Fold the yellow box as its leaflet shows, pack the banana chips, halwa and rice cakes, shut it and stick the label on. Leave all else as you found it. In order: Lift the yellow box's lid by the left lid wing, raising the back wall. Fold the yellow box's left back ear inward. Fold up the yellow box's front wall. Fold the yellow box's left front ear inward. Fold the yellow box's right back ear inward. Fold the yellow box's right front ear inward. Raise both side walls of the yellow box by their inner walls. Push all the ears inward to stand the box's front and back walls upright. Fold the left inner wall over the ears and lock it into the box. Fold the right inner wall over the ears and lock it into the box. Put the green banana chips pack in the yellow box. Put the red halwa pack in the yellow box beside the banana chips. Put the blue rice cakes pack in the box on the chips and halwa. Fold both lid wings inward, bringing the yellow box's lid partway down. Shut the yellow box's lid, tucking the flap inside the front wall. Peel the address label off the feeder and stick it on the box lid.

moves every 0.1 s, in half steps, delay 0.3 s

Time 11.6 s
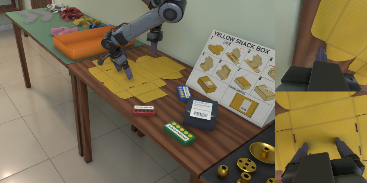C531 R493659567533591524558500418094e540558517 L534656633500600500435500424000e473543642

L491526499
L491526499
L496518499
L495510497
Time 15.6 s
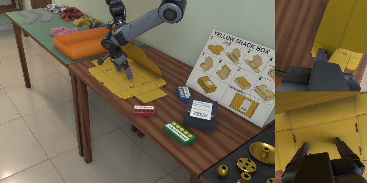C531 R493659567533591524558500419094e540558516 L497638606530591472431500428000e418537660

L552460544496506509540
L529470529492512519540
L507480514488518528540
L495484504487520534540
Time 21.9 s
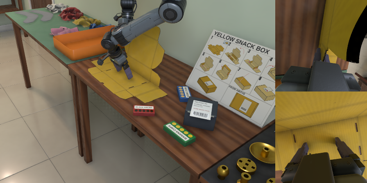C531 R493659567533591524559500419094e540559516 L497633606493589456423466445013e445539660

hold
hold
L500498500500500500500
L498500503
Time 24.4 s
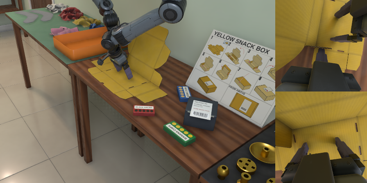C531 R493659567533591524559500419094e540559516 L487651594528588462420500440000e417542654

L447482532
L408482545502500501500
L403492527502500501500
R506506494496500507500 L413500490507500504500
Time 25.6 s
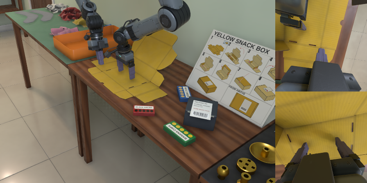C531 R496659563508600506559500419094e540561499 L460651573514597481420500440000e408546647

R500518500 L500528399519490515500
R500520500 L500518435512494510500
L500506478505498503500
hold
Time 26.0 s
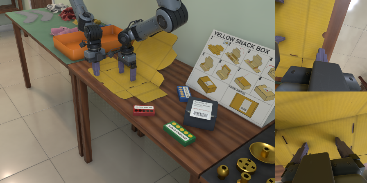C531 R496661562503600502559500420094e538562499 L458656551503600496424500436000e415560627

hold
hold
hold
hold
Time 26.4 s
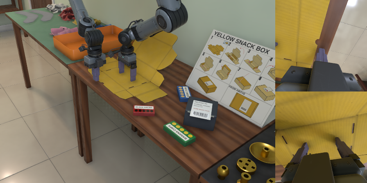C531 R496661562502600501559500420094e537562498 L458658545500600500425500434000e420564617

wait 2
L501516506
L504528508
L506520506
L507506507
L507502507
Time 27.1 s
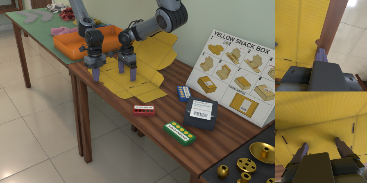C531 R496661562502600501559500420094e537562499 L458659546500600500425500434000e420564617

L511502509498500499500
L508500510491500492500
L508498510484498485500
L509496508482498481500e493486543
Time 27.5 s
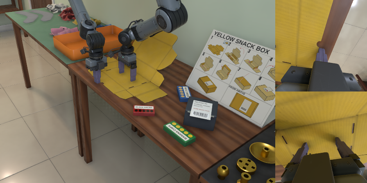C531 R496661562502600501559500420094e537562499 L459661546500600500425500434000e420564616

L511496509482498481500
L511494509480498480500
L511494509482500481500
L508496510491508489500
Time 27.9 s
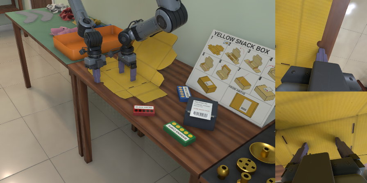C531 R496661562502600502559500420094e537562499 L459661546508599489425499434000e417562622

L508498510499516494500
L506498509501520496500
L506498509501520498500
L504498508
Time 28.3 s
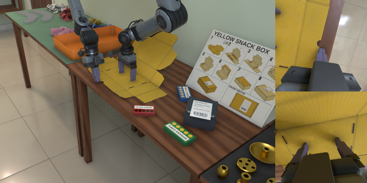C531 R496661562502600502559500420094e537562499 L460660546518595476422499437000e415559628

L506498509501502498500
hold
hold
L506498509512502486500
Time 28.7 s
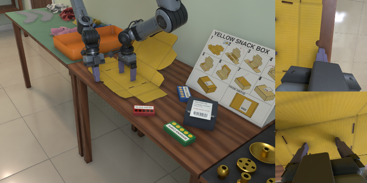C531 R496661562502600502559500420094e537562499 L460660547515595473415499448000e417559630

L507496512519502474500
L505494511522502471500
L504494512523504472500e515512474
L504494512523502472500e515514467
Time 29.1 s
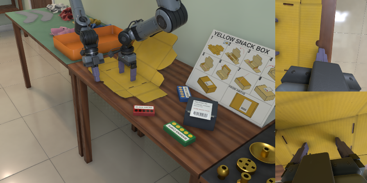C531 R496661562502600502559500419094e537562499 L460660547521595477414507449000e417559630

L504492512522500471500
L504490512520500473500
L504486515520500473500e486510452
L506478516518500476500e473504461
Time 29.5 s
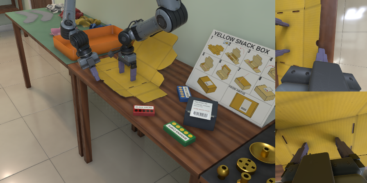C531 R496661563502600502559500419094e537562499 L460659548541591491417533454000e419562624

R498520496 L508474520515498484500e469500475
L510472525509498489500e471494493
L513472530504496493500e482492512
L515474539501494496500
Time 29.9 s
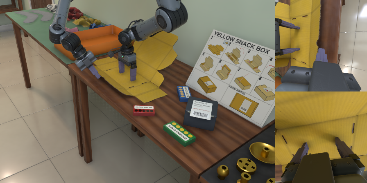C531 R496661563502600502559500419094e537562499 L461655549557582502425553460000e416564615

L520478542496490495500
L523484549494486494500
L526490548493482493500
L531500547491480492500
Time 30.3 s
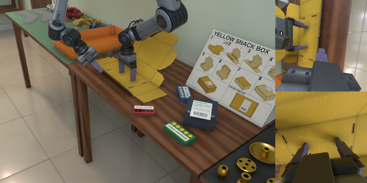C531 R496661563503600502559500419094e537562499 L465649556560579505429557457000e412562619

L534510546491480492500
L537520539489482491500e516502513
L529524529489486495500e516500513
L488506507484496506500e496488528
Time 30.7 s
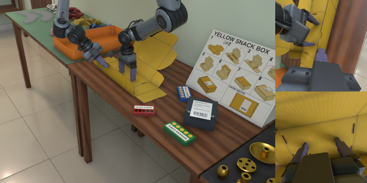C531 R496661563503600502559500419094e537562499 L472648565564576508439557445000e412560623

L442486486477504516500e476474547
L417488484476508522500e471466555
L416500493476508525500e475464556
L418512504476508525500e480460559
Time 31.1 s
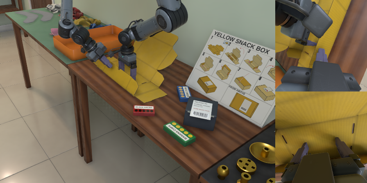C531 R496661563502600502559500419094e537562499 L473649567563578503441550437000e414560626

L419518514475512524500e487456563
L431522531476514522500
L446522548476516522500
L469520558478514522500
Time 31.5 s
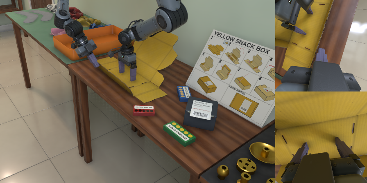C531 R496661563502600502559500419094e537562499 L455650566548586486431528434000e408552638

L491518564481512518500
L519510555487508513500
L542502542493504507500
L557494526e534492518
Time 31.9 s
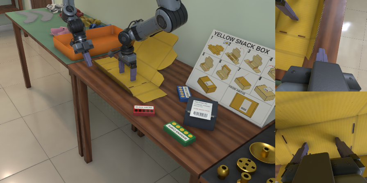C531 R496661563502600502559500419094e537562499 L447655579531588465421504439000e409539655

L569492519
L572490497
L569488476
L554492459
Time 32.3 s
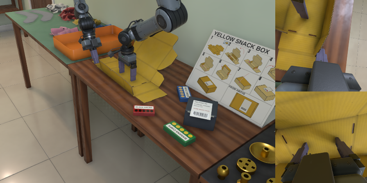C531 R496661563502600502559500419094e537562499 L456654587528588462420500441000e413536659

L541498448
L523508436
L513512441e524534471
L499500490e508504498
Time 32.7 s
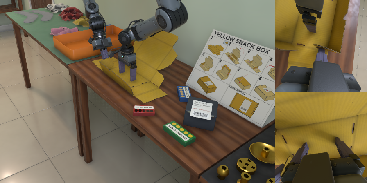C531 R496661563502600502559500419094e537562499 L470652581528588462419500441000e421539658

L487486544
L476478568
L476470561
L481460557
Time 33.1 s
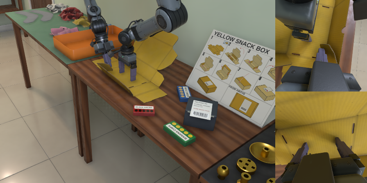C531 R496661563502600502559500419094e537562499 L471652577528588462420500441000e424542656

L487456549
L491472528
hold
L498500499
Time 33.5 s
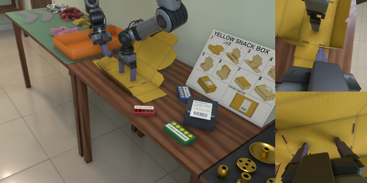C531 R496661563502600502559500419094e537562499 L467644589528588462420500441000e416531664

hold
hold
hold
hold
L498502499
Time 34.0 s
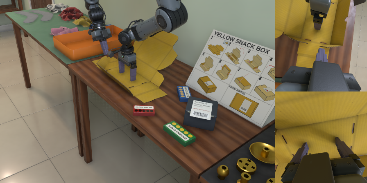C531 R496661563502600502559500419094e537562499 L467643590528588462420500441000e416530664

hold
L498500499
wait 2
R505482489503496499500 L509488497499476512516
R514444483504490501473 L521478494499452523533
R533426476508478503500 L527474489500444526500e514508497
R549430473514466504460e574460450 L529474493500444526540
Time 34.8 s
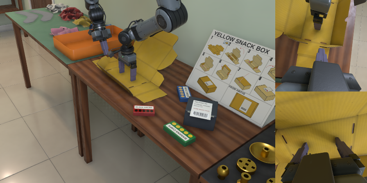C531 R496661563502600502559500419094e537562499 L467643590528588462420500441000e416530664

R560438470517458507460e589444449 L528474494498444528540
R564442465517454507460e588432443 L527478492498444528540
R565444464517452507460 L530488484502444526530
R564450465517452507460 L531502475503442524500
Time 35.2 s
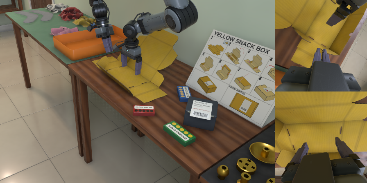C531 R502647558499600508571506429094e547557488 L472637589524593472450487414016e418532664

R567464468518450505460 L533524464506440523500
R569480471521450502460 L534540455510442521500
R571494475521448497460 L537548448512442518500
R572506478522446493500 L537550448512442518500
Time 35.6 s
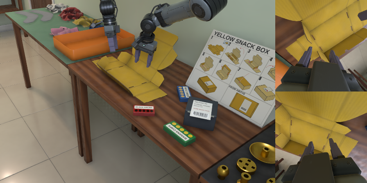C531 R517635550489598519590518460054e564542475 L479634585516597481494482402060e425539659

R573512481523446491460 L531552453511450517500e536558402
R574516482523448491463 L525552462510460514500
R570528489523448491500 L517552478507474507500
R562540498522448488500 L506552492502488504500
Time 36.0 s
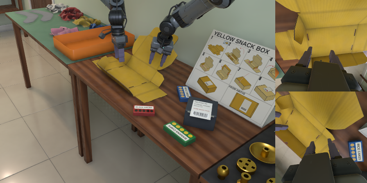C531 R532633545481594528598519502037e571529464 L487644575506600494539492408060e434556640

R544552510519456489500 L501546503
R526560515515466491500e502526540 L501538503
R497568519511480495500e495538547 L500530500
R473570523505492496500 L500524500
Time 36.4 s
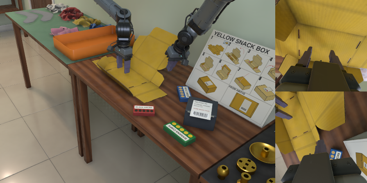C531 R548639542475590535590508543000e572525462 L491656569500600500558500419060e440562627

R452548504 L499522502
R446518481
R442498471
R438490478
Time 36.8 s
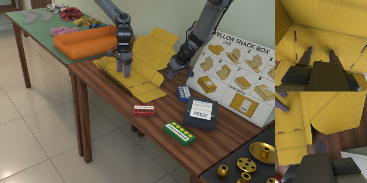C531 R548653547472588539581500558000e571533472 L491661569500600500558500419060e442562626

R433486485
R432484501
R438484521
R450486532
